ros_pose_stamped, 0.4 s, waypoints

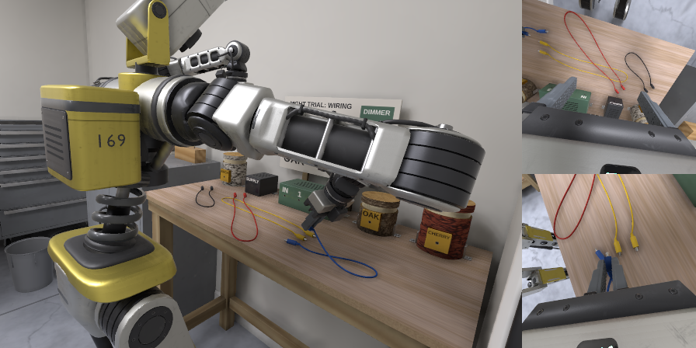R 359 -227 67, 13 56 -82, 97 -24 -1, 12. L 391 102 305, 0 0 -100, 0 100 0, 110. Base. Camera -266 -571 352, 75 62 -22, 65 -76 7
right_pose: {position: {x: 0.3590, y: -0.2266, z: 0.0671}, orientation: {x: -0.750, y: -0.589, z: -0.234, w: 0.189}}
right_gripper: {position: 0.0115}
left_pose: {position: {x: 0.3908, y: 0.1021, z: 0.3054}, orientation: {x: -0.001, y: 1.000, z: 0.000, w: 0.000}}
left_gripper: {position: 0.1100}
base: {forward: 0.0000, left: 0.0000, turn_left: 0.000}

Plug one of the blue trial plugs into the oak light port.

right_pose: {position: {x: 0.4142, y: -0.2553, z: 0.0727}, orientation: {x: -0.876, y: -0.377, z: -0.276, w: 0.120}}
right_gripper: {position: 0.0000}
left_pose: {position: {x: 0.3908, y: 0.1022, z: 0.3054}, orientation: {x: -0.001, y: 1.000, z: 0.000, w: 0.000}}
